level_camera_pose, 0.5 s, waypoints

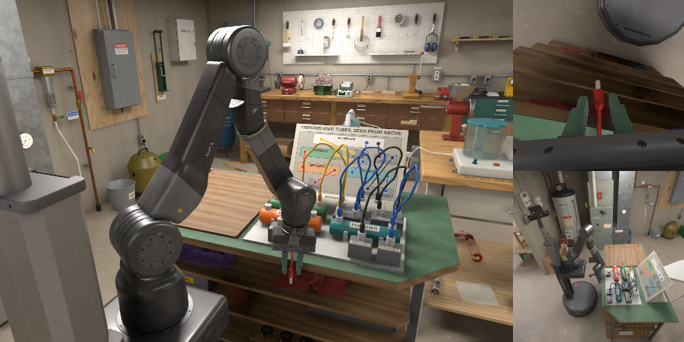R 83 577 819, -5 100 6, -100 -5 4, 27. Base. Camera 1445, -1 33 94, 100 2 0
R521644455495600506400495504027 B500500500

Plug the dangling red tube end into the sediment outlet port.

R521646455495600506400495504027
